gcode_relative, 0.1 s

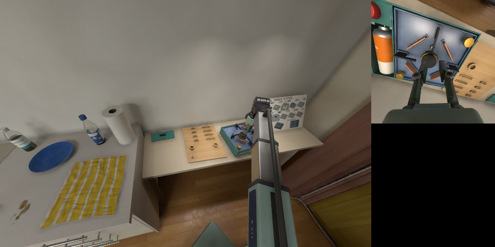R 717 369 153, 0 -1 -100, -99 15 -1, 28. Base. Camera 10 231 789, 48 53 -70, 74 -67 0

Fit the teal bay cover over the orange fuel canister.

G91 G1 X-15.4 Y18.0 Z-2.4 A0.0 B0.0 C2.7 S27.5
